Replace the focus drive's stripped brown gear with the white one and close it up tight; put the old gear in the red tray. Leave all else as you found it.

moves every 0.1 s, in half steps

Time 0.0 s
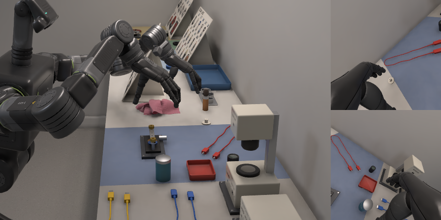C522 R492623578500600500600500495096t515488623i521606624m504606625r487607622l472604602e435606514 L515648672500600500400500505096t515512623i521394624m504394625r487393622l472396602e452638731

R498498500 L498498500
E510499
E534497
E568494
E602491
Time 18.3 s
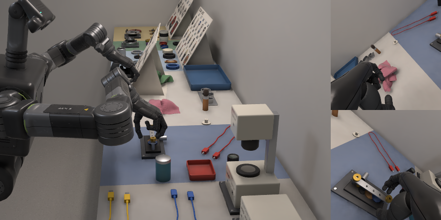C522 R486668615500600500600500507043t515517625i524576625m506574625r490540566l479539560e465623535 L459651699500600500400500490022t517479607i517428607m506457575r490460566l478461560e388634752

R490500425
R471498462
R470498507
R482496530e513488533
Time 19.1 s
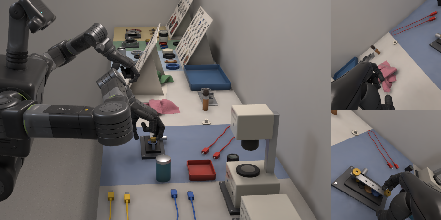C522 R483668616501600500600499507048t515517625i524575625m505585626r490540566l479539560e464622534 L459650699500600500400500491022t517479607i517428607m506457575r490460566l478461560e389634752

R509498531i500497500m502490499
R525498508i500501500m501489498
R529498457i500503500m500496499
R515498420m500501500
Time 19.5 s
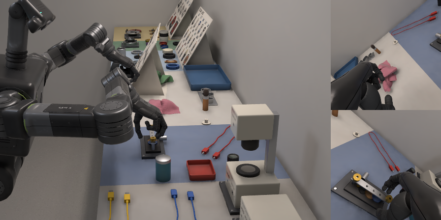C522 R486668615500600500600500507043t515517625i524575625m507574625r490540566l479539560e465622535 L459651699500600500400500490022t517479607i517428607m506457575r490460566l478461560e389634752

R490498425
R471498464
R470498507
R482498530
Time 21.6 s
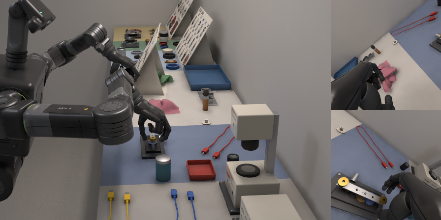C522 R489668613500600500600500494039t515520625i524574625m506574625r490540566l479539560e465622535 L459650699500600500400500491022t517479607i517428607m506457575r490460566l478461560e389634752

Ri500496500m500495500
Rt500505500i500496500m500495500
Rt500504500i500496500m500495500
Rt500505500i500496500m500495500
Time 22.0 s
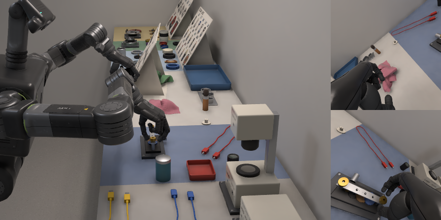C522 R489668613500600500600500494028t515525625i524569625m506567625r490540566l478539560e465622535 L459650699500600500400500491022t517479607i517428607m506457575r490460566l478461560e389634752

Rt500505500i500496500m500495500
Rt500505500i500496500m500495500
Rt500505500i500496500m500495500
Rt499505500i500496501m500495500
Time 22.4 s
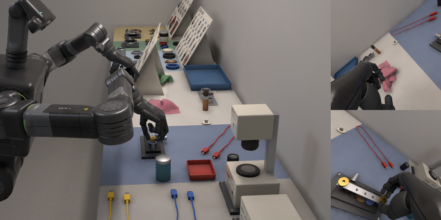C522 R489668613500600500600500494018t516530625i524565625m506562625r490540566l479539560e465622535 L459650699500600500400500491022t517479607i517428607m506457575r490460566l478461560e389634752

Rt499500500i500496501m500495500
Ri499495500m500495500
Ri499493499m500500499
Ri500493499
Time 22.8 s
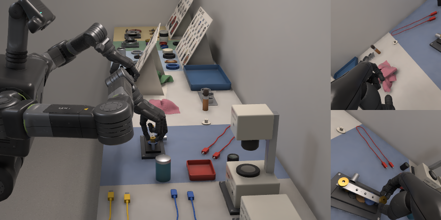C522 R489668613500600500600500494014t515529625i524558625m506559625r490540566l478539560e465622535 L459650699500600500400500491022t517479607i517428607m506457575r490460566l478461560e389634752

hold
Rt501508498i500499499m500497499
Rt502515496i498496498m500493498r500501498l500500498
Rt503522493i498493497m499490497r500500497l501500497
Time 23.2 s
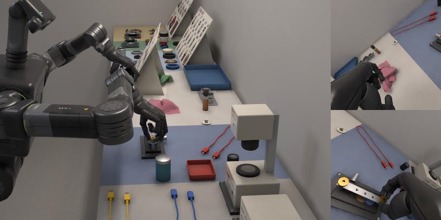C522 R489668613500600500600500494011t515531624i524557625m507558625r490540565l478539558e465622535 L459650699500600500400500491022t517479607i517428607m506457575r490460566l478461560e389634752

R498498498500492500500t502515495i498493497m499493497r500500497
R498498498500472500500r500500497l501501497
R500496498500456500500t501514496r500500497
R500494496502446498500r500500497l501501498
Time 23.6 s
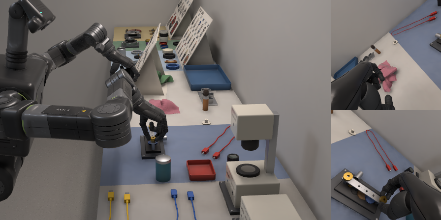C522 R489668613500600500599500512011t515532624i523557625m506558625r490540561l479540555e464622532 L459650699500600500400500491022t517479607i517428607m506457575r490460566l478461560e389634752

R500494496502450498500r500500497l500500498
R498494498502460500500t501516495l500500498
R498496498500472500500t501518494i499491497m500493497r500501497l500500498
R500496498500482500500t501515495i499492497l500501498
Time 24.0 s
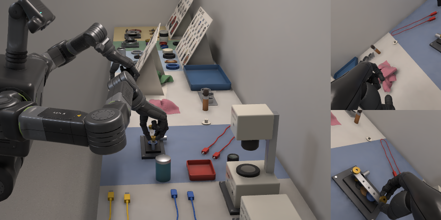C522 R489668613500600500593500536010t515532624i524557625m506558625r490541558l479540553e461623525 L459650699500600500400500491022t517479607i517428607m506457575r490460566l478461560e389634752

R498492498500492500500t501514496i499493498m500494498
R498486498500504500500i498493498r499501499
R498478498500518500500t500514496l500501499
R498470498500530500500
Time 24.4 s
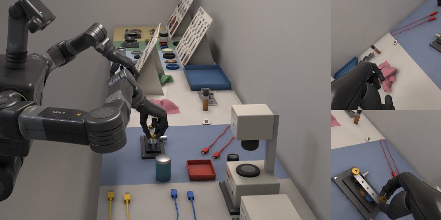C522 R489665613500600500595500532011t515532624i524557625m506558625r490542557l478541551e461622525 L459650699500600500400500491022t517479607i517428607m506457575r490460566l478461560e389634752

R498470498502530500500m500493497r500501499
R498480498502520500500
R500492498500508500500
hold
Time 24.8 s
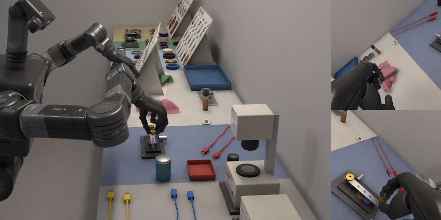C522 R489662613500600500598500520011t514532624i524557625m506558625r490542556l478542551e462620528 L459650699500600500400500491022t517479607i517428607m506457575r490460566l478461560e389634752

hold
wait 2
R498498478
R500498456500502500500
R500502432500506500500
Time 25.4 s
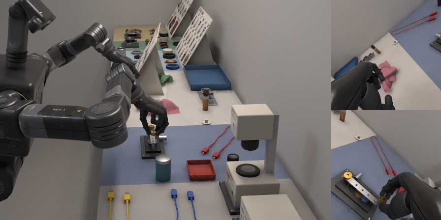C522 R489662610500600500598500520011t514532624i524557625m506558625r490542556l478542551e461620525 L459651699500600500400500491022t517479607i517428607m506457575r490460566l478461560e389634752

R502508426500510500500
R502524432500512500500
R502540448500512500500t502514496m499492496r500501500
R499552468500512500500
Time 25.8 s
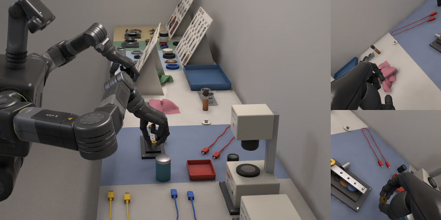C522 R490666598500600500599500514011t515532624i524557625m506558625r490543556l478542551e455623515 L459650699500600500400500491022t517479607i517428607m506457575r490460566l478461560e389634752

R499552484500510500500
R497550494500508500500
R498544498500506500500
R498538500
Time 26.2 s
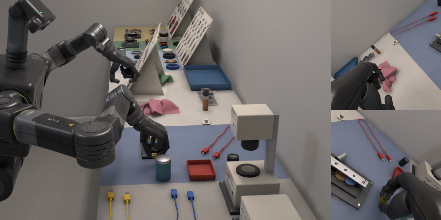C522 R490676596500600500600500508011t515532624i524557625m506557625r490543556l478542551e455628515 L459650699500600500400500490022t517479607i517428607m506457575r490460566l478461560e389634752

R500530500
R500522498
R498514498
R498506498
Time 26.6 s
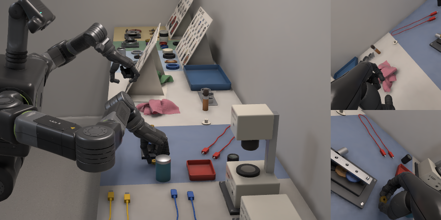C522 R490681596500600500600500507011t515532624i524557625m506557625r490543556l478542551e455631515 L459650699500600500400500491022t517479607i517428607m506457575r490460566l478461560e389634752

hold
hold
R498500498500502500500t500510497i499494498m500495498
R498500498500504500500t500503499i500498499m500498499
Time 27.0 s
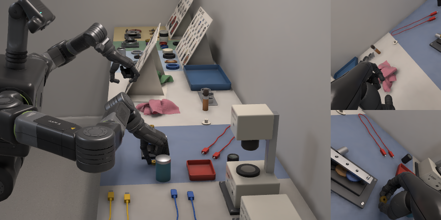C522 R490681596500600500600500507011t515531624i524557625m506557625r490543556l478542551e455631515 L459650699500600500400500491022t517479607i517428607m506457575r490460566l478461560e389634752

Rt500499500i500501500m500501500
Rt500499500i500502500
R500498498500502500500t500499500i500502500m500502500
Rt500498500i500503500m500503500
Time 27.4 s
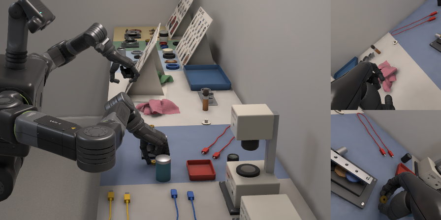C522 R490681596500600500600500505015t515529624i524559625m506559625r490543556l478542551e456631515 L459650699500600500400500491022t517479607i517428607m506457575r490460566l478461560e389634752

Rt500494500i500507500m500507500r500499501l500499501
R498494498t500488499i500513500m500512500r500500503
R498484498t500483499i500515500m500514500r500498506l501498505
R498470498t500490500r500499503l501499504
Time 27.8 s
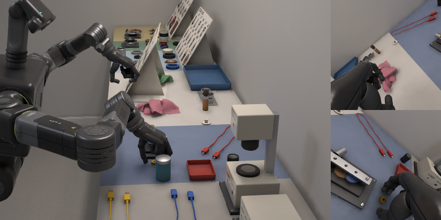C522 R490681596500600500600500505038t515519624i524571625m506571625r490542559l478540553e456630515 L459650699500600500400500491022t517479607i517428607m506457575r490460566l478461560e389634752

R498454498t500498500m501505500r500497504l501498504
R498440500r500498504l501498503e500464502
R497424514t500503500
R497418532500498500500l500500502
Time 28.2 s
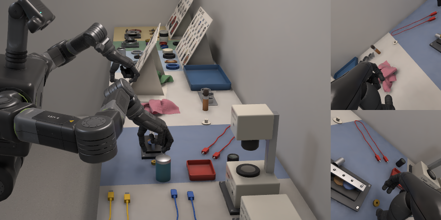C522 R490669597500600500600500505045t515517624i524577625m507576625r490539565l479538558e456625516 L459650699500600500400500491022t517479607i517428607m506457575r490460566l478461560e388633752

R494436567r500501501
R492460593500498500500r500501501
R489482611500498500500l500501501
R490490613r500500501
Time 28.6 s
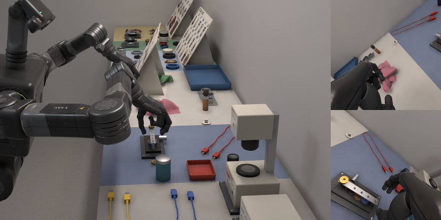C522 R489662615500600500600500506044t515517624i524577625m507576625r490540566l479539559e463619531 L459651699500600500400500490022t517479607i517428607m506457575r490460566l478461560e389634752

R491494607
R490496599502498498500
R491494583
R492496571
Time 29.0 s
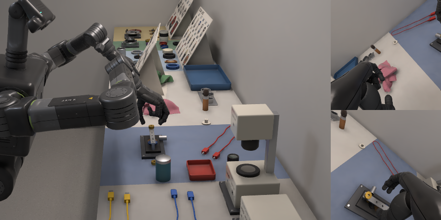C522 R487661633500600500600500507044t515517624i524577625m507576625r490540566l479539559e468618550 L459650699500600500400500491022t517479607i517428607m506457575r490460566l478461560e389634752

R494496553500500500500
R495498539
R498496520
hold
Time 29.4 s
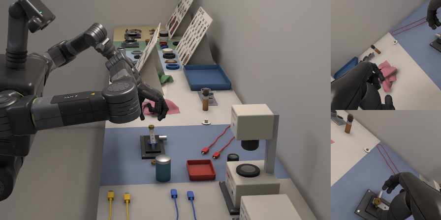C522 R487661640500600500600500507044t515517624i524577625m507576625r490540566l479539559e468617558 L459650699500600500400500491022t517479607i517428607m506457575r490460566l478461560e389634752

hold
hold
hold
R495508492
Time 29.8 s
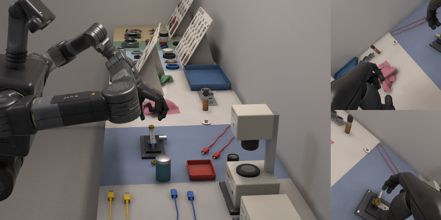C522 R487661640500600500600500507044t515517624i524577625m507576625r490540566l479539559e468617558 L459650699500600500400500491022t517479607i517428607m506457575r490460566l478461560e389634752

R495518486
R492528481
R490530477
R490528477
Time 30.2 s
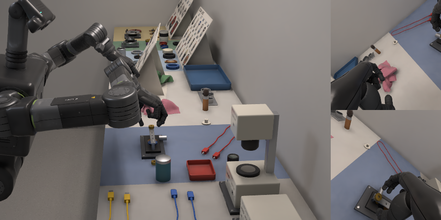C522 R486666636500600500600500507044t515517624i524577625m507576625r490540566l479539559e468619556 L459650699500600500400500491022t517479607i517428607m506457575r490460566l478461560e389634752

R486520479
R477512486
R467504493
R471498509
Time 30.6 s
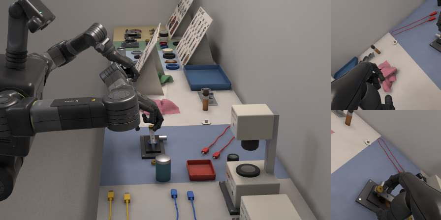C522 R482669634501600500600499507045t515517624i524578625m507576625r490540566l479539559e468621553 L459650699500600500400500491022t517479607i517428607m506457575r490460566l478461560e389634752

R480496526
R487498539i500496500
R488498545i501493500
R490498545i501488499
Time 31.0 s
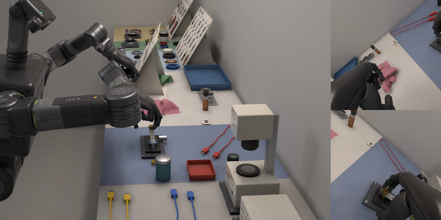C522 R481668640501600499600499506049t515517624i524580626m505582626r490540566l479539559e469620559 L460650699500600500400500491022t517479607i517428607m506457575r490460566l478461560e388633752

R492498545i500489499m501497500
R507498532i499495499m501491499
R525498506i500501501m500489499
R531498457i500503501m500496500
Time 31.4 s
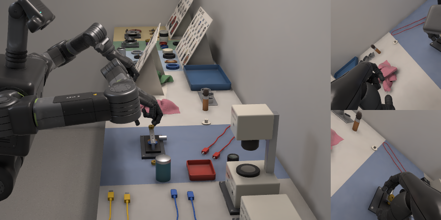C522 R483668645500600500600500507042t515517624i524574625m506575625r490540566l479539559e469620564 L459650699500600500400500490022t517479607i517428607m506457575r490460566l478461560e388633753

R517498420m500501500
R490498427i500502500m500502500
R471496462
R468496507
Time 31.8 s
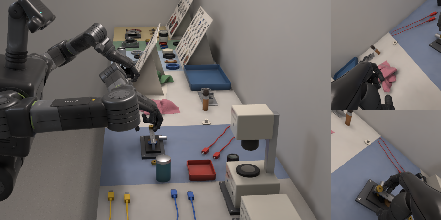C522 R482668634501600500600499507044t515517624i524578626m506576625r490540566l479539559e468620553 L459650699500600500400500491022t517479607i517428607m506457575r490460566l478461560e389634752

R480498530
R489498541
R490498545i501492499
R490498543i501488499
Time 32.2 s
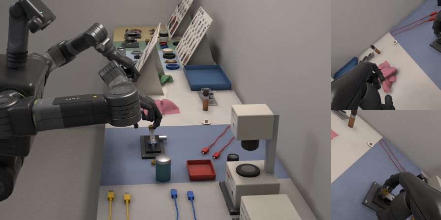C522 R481668640501600500600499506048t515517624i524579625m505582626r490540566l479539559e469620559 L460651699500600500400500491022t517479607i517428607m506457575r490460566l478461560e388633752

R492498543i500490499
R507498532i500497500m502491499
R525498508i500502500m501489498
R530498457m500495499
